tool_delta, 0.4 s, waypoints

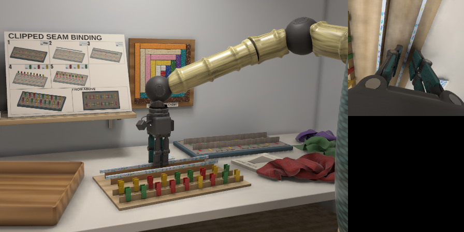R -45 372 1198, 0 100 0, -44 0 90, 28. Base. Camera 1200, 0 19 98, 100 -2 0

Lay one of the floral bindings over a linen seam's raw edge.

R500500503500500500472 B500500500
